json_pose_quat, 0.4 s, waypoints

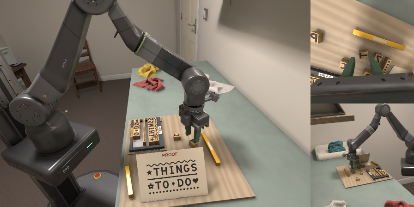R 585 190 61, -1 0 -100, 79 -61 -1, 38. Base. Camera 681 -294 519, -38 76 -53, 92 39 -9
{"arm": {"position": [0.585, 0.190, 0.061], "rotation": [0.002, -0.897, -0.442, 0.002], "gripper": 0.038}, "base": [0.000, 0.000, 0.000]}

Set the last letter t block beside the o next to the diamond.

{"arm": {"position": [0.589, 0.191, 0.058], "rotation": [0.001, -0.893, -0.450, 0.002]}}
